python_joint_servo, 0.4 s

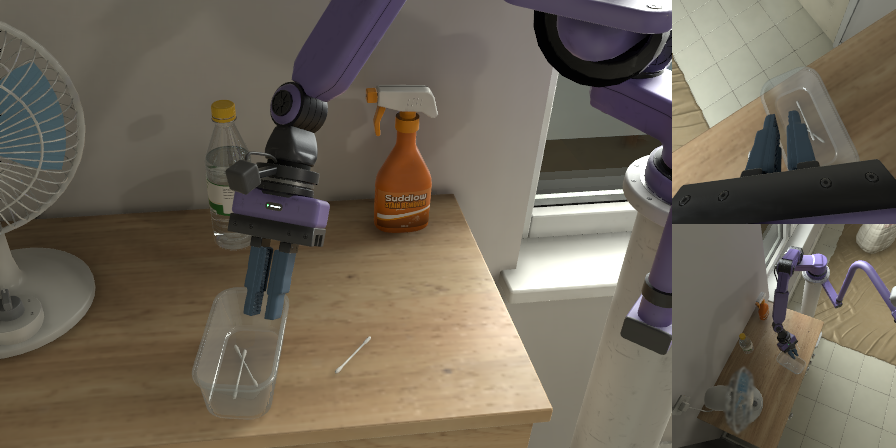R joints 22 -77 50 96 -112 -31 -116, 317 407 106, -21 54 -81, 93 36 0, 13. Camera -112 820 624, 51 -64 -57, -78 -62 0
arm.servo_j([0.377, -1.338, 0.869, 1.671, -1.951, -0.546, -2.019])
arm.gripper.move(0.013)

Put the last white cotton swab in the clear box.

arm.servo_j([0.835, -1.833, 0.851, 1.867, -1.326, -0.428, -2.437])
arm.gripper.move(0.040)
